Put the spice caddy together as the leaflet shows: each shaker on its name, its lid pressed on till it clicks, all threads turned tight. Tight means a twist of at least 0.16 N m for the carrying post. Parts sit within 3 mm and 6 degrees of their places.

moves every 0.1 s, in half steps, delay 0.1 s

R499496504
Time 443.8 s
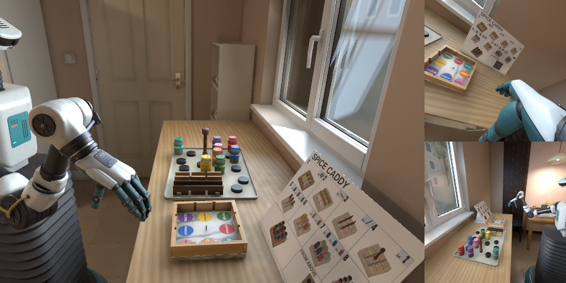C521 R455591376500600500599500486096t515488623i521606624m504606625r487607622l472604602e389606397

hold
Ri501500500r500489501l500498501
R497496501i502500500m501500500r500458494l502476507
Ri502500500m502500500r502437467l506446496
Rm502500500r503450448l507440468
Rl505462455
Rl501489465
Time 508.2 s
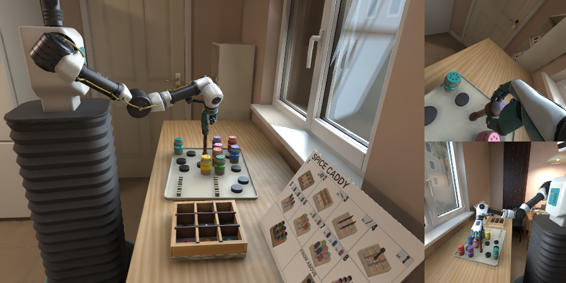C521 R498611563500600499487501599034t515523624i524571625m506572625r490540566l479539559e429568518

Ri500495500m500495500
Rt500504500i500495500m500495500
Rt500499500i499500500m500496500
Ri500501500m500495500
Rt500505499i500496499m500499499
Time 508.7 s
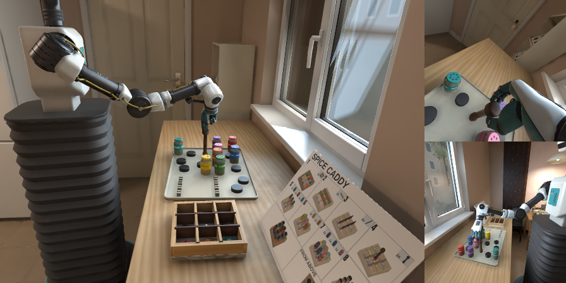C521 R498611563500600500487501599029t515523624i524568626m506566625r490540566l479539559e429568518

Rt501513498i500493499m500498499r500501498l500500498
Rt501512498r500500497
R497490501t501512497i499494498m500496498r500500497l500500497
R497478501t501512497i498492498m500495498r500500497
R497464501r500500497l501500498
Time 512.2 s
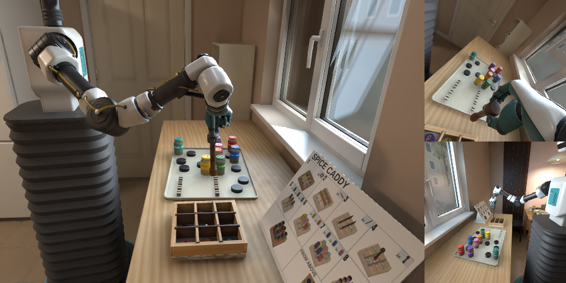C521 R506579451501600508510492599026t515526624i524567626m506566625r490543556l478542551e432558436

R487518397491500501500
R484528400491500501500
R483534408491502501500
R485538432
R487534461494500500500
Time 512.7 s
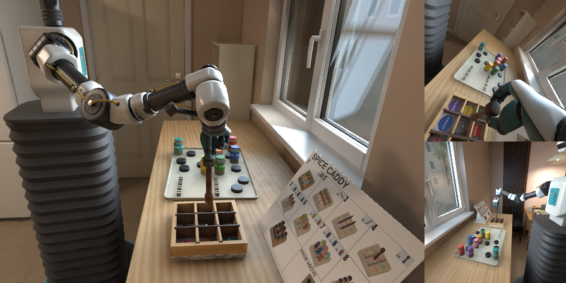C521 R503586425500600502511498599026t515526624i524567626m506566625r490543556l478542551e432551431

R490528486
R494522498
R497516503
R497512503
R495508502
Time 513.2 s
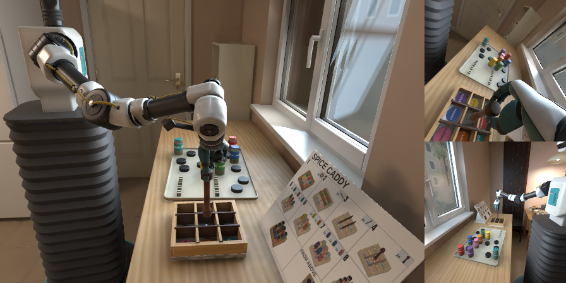C521 R502594421500600500511500599026t515526624i524567626m506566625r490543556l478542551e432551431

R495506502
R495502502
R496500505
Rt501516496i499489497
hold
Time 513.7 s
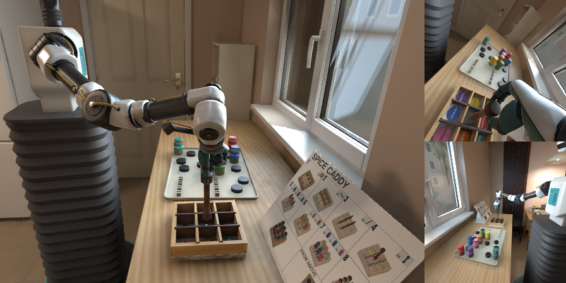C521 R502596421500600500511500599026t515526624i524567626m506566625r490543556l478542551e432552432

R495496502
hold
hold
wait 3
R492494504
hold
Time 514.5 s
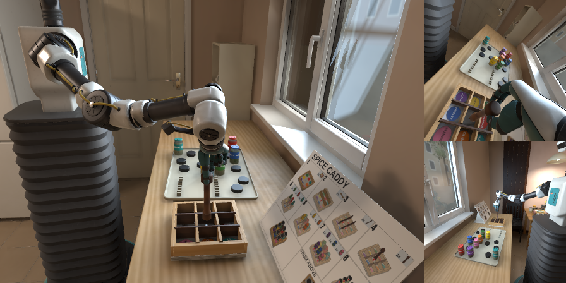C521 R502596421500600500511500599025t514526624i524567626m506566625r490543556l478542551e432552432

hold
hold
R499504504502500501500
R500514504503500503500
R500520506
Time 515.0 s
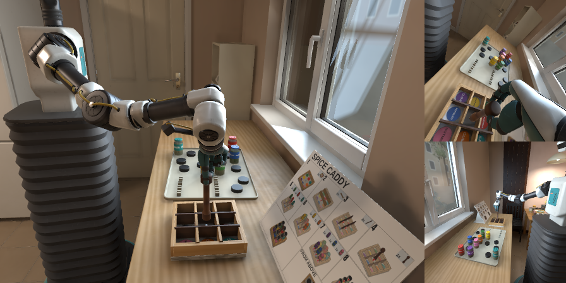C521 R502597421500600500511500599025t514526624i524567626m506566625r490543556l478542551e432552432

R497518507
R494512504
R495506502
R495500502
hold
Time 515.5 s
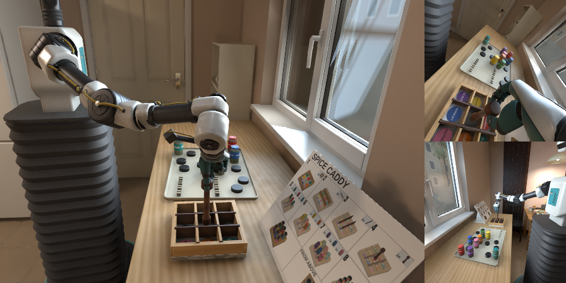C521 R503602422498600501511499599025t514526624i524567626m506566625r490543556l478542551e434551435

hold
hold
R495498502
R495500502t503516496i498489497m501495499
R496502505
R496502505
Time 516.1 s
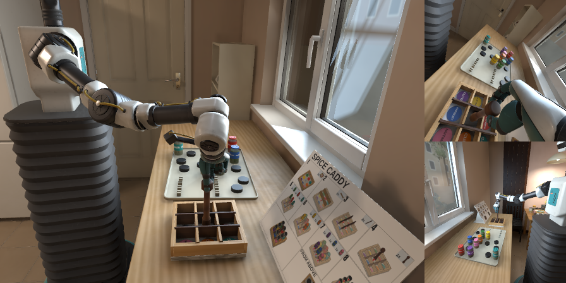C521 R503602422499600501511499599026t515526624i524567626m506566625r490543556l478542551e435551435

R495502502
R495502502
R495504502
R492508504
R492508504
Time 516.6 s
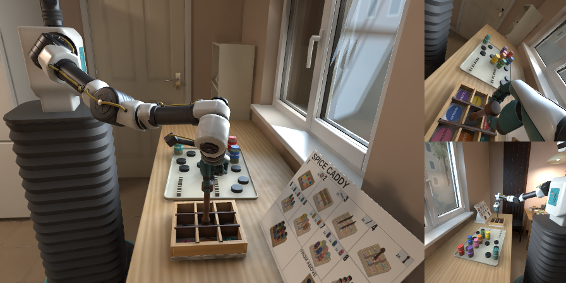C521 R503604422499600501511499599026t515526624i524567626m507566625r490543556l478542551e436551436

hold
hold
hold
hold
R494496504
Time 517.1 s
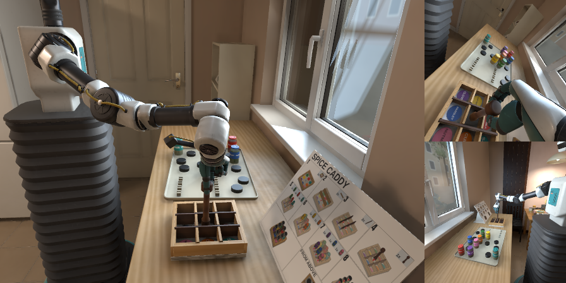C521 R503604422499600501511499599025t515526624i524566625m507566625r490543556l478542551e436551436

R494490504
R495486502
R495482502
R494482504500500500500
hold
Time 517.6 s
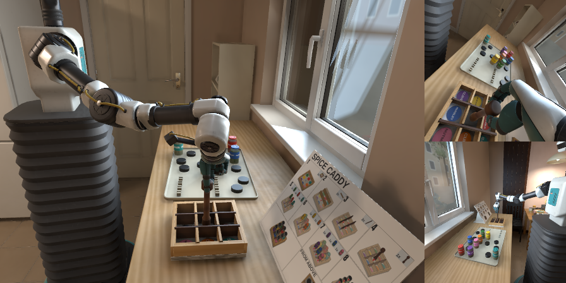C521 R503602422498600501511499599026t515525624i524567626m507566625r490543556l478542551e435551435

R494492504
hold
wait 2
R495496502
R497498503
R497500503
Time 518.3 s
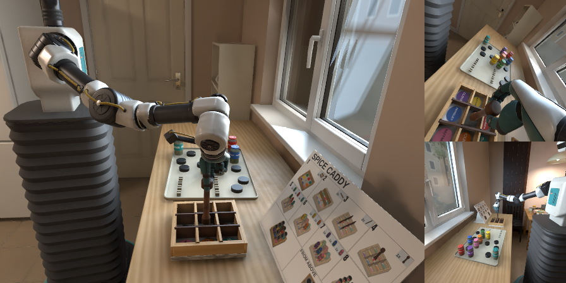C521 R503602422498600501511499599026t515525624i524567626m507566625r490543556l478542551e435551435

hold
R495500502
R494500504
R494502504
R492504504
